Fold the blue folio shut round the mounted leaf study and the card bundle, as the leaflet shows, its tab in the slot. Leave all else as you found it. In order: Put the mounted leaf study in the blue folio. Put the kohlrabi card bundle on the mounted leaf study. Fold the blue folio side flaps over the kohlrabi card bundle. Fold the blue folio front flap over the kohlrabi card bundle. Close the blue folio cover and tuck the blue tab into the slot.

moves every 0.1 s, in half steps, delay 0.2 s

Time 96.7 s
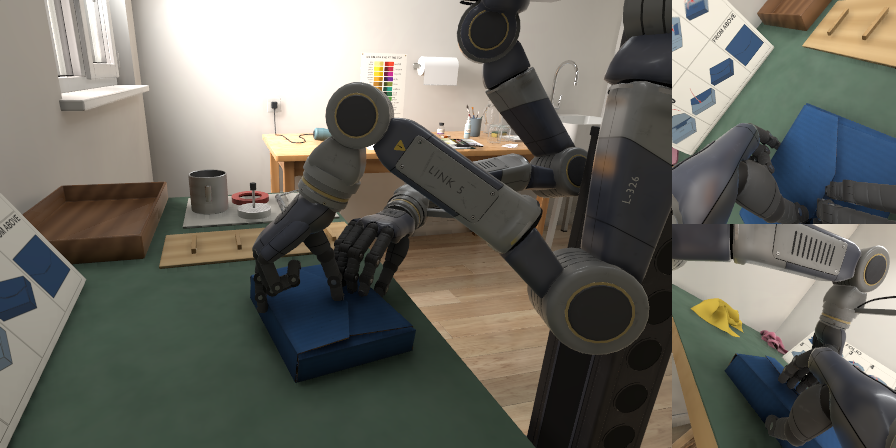C520 R514570380466578447458437435045t515517625i521576625m504577625r487577622l472579609e612544452 L491567371521598499598479497052t515497625i514403625m506456572r490460564l479461558e567554349

Rt497504500 L505496504500502488500t500505500i502508501m500500497r500500497
Rt496504500 Lt500510500i502503501m500500497r500500497l500500498
Rt496505499 Lt500511500i502501501m500500497r500499497l500500498
Rt495505499 L505500504501500497500t500509499i501501500m500500497l500499498
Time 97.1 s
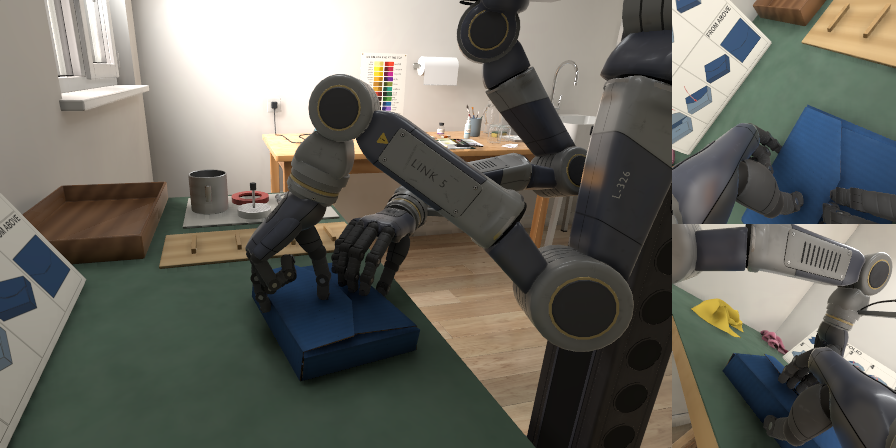C520 R514570380466578447458437435046t517516625i521576625m504577625r487577622l472579609e612544452 L491566370528596499596472498038t515485626i514409626m506456569r490460561l479460555e562553348

Lt500507499i501502500m500500499r500498499l500499499
Rt495505499 Lt500501500i501507501m500500501r500499501l500500501
Lt500496501i501510502m500499500r500499500l500499500
Lt500498500i501508501r500499499
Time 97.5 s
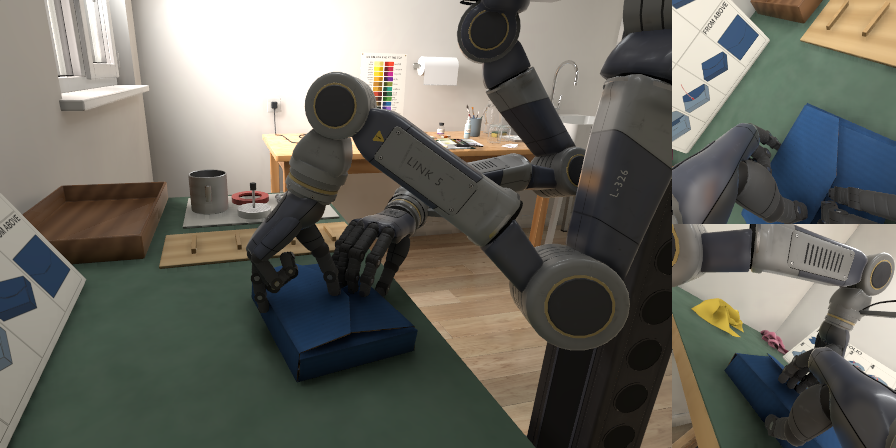C520 R514570380466578447458437435045t516517624i521576625m504577625r487577622l472579609e612544452 L491566371529596499596471498053t515497625i514403625m506456565r490459558l479459553e561553347

L504502502501502502500l500500499
L503504501501502504500t500496500i501511502
L503504501500500507500m500500499l500500499
L502504499499498510500t500499500i501507501m500500498r499500499
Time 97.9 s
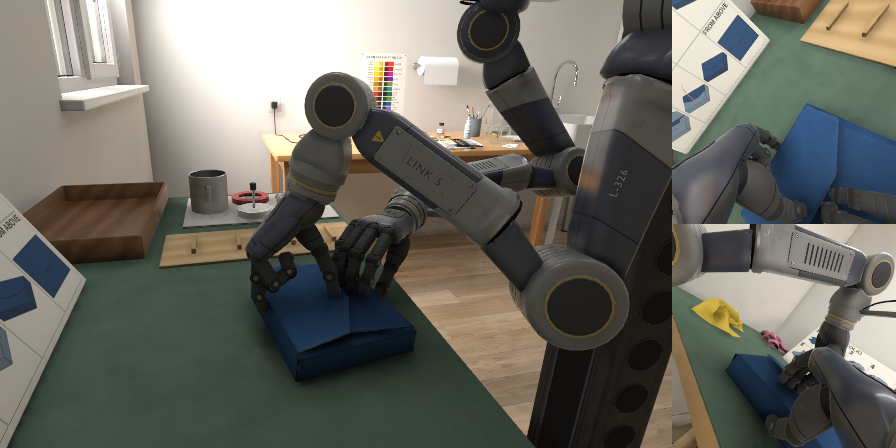C520 R514570380466578447458437435045t515517624i521576625m504577625r487577622l472579609e612544452 L491567371529596499596471498052t515496625i514403625m506455565r490458558l478459553e561553347

R500498500 L499504498500498512500t500503500i501504501m500500499
L499504498499498510500t500504500i501502501m500500501r500500501l501500501
R503498501t497504500 L500504500499498510500t500504499i501500500m500501503r500501502l501501502
L500504500500498512500t500501500i501503500m500501504r500501503l501501503
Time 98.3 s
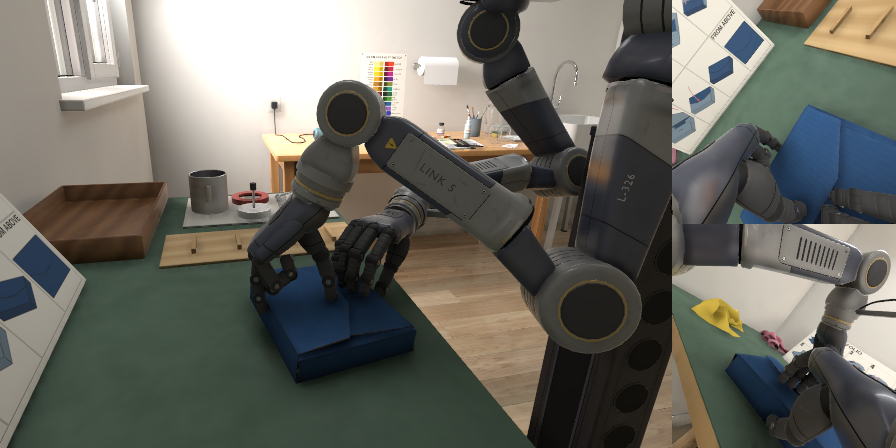C520 R514570380466578447458437435044t514518624i521576625m504577625r487577622l472579609e612544452 L490567370522598499598478498050t515496625i514406626m506455564r490458557l478459552e565554348

R503498501t499503500 L500504500501498509500t501494500i501508500
L500504500500498507500t501488501i501512501m500500499r500500499l500499500
Rt500502499 L500504500500498507500t501492501i501507501m500500497l500499498
L503506501500500507500t501494500i501503500r500499497
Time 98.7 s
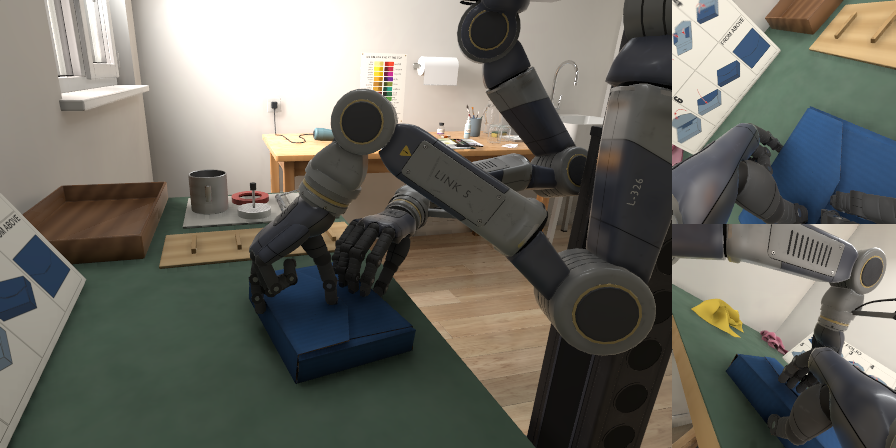C520 R515570380466578447458437435042t513519624i521576625m504577625r487577622l472579609e612544452 L490568370515599500599485500052t514499625i515409626m506456568r490458560l479460555e569555349

Rt501501500 Lt501496500i500501500m500499498
Rt501501500 Lt501497500i500499500m500499500r500499500
Rt502500500 Lt501499500i500499500m500500502r500501502l500501501
Lm500501504r500501503l501501502
